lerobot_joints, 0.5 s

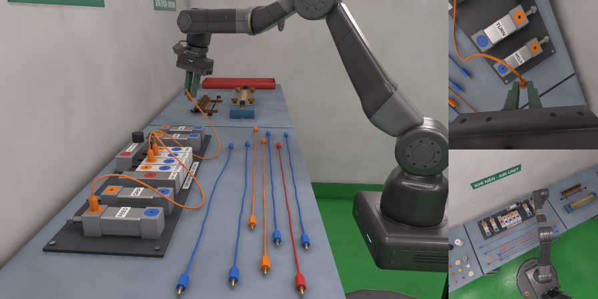R joints 21 46 44 1 78 -85, 674 -304 961, 19 -6 -98, 88 -43 20, 14. Torso joints 320. Base. Camera 457 857 1194, 9 -93 -34, -100 -9 -1
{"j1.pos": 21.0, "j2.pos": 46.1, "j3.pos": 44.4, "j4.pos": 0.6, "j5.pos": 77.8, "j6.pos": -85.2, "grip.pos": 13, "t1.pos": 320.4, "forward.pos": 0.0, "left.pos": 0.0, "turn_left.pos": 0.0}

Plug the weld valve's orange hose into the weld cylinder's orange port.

{"j1.pos": 23.6, "j2.pos": 52.7, "j3.pos": 29.6, "j4.pos": 18.1, "j5.pos": 84.4, "j6.pos": -76.4, "grip.pos": 0, "t1.pos": 320.4, "forward.pos": 0.0, "left.pos": -0.1, "turn_left.pos": 0.0}
